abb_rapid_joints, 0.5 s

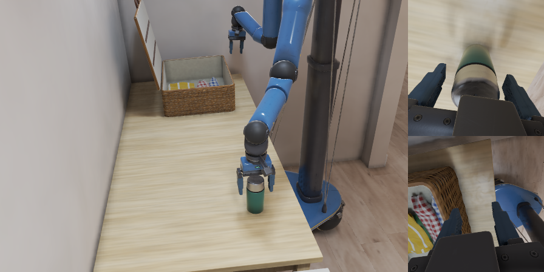R joints 68 -7 117 4 -109 24, 213 -497 185, 7 0 -100, -100 0 -7, 51. L joints 60 27 56 0 -83 -149, 338 655 92, 0 0 -100, -100 0 0, 94. Torso joints 831. Base. Camera 558 1657 926, -5 -86 -52, -99 9 -6
T_ROB_R: MoveAbsJ [67.5,-6.6,117.4,4.1,-109.2,23.7], vmax, fine, tool0;
T_ROB_R: g_MoveTo 50.5;
T_ROB_L: MoveAbsJ [59.6,27.1,56.2,0.0,-83.3,-149.5], vmax, fine, tool0;
T_ROB_L: g_MoveTo 93.6;
Set_torso [830.8];
Set_base [0.0,0.0,0.0];

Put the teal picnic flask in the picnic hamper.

T_ROB_L: g_MoveTo 55.6;
